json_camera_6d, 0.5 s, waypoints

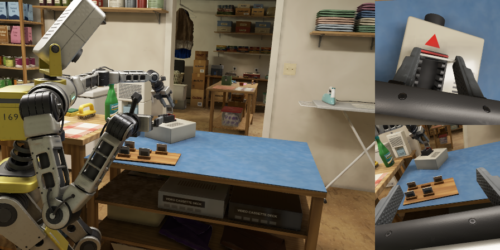R -149 -23 1107, 19 -14 97, 98 8 -18, 110. L -110 -117 1897, 39 72 57, 79 4 -61, 49. Base. Camera 1280, 5 -97 -22
{"right": {"position": [-0.149, -0.023, 1.107], "rotation": [0.052, -0.987, -0.155, 0.981, 0.080, -0.178], "gripper": 0.110}, "left": {"position": [-0.110, -0.117, 1.897], "rotation": [0.463, -0.689, 0.557, 0.794, 0.043, -0.607], "gripper": 0.049}, "base": [0.000, 0.000, 0.000]}

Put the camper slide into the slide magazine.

{"right": {"position": [-0.149, -0.023, 1.107], "rotation": [0.052, -0.987, -0.155, 0.981, 0.080, -0.178], "gripper": 0.110}, "left": {"position": [-0.113, -0.109, 1.899], "rotation": [0.465, -0.689, 0.556, 0.794, 0.048, -0.606], "gripper": 0.047}, "base": [0.000, 0.000, 0.000]}
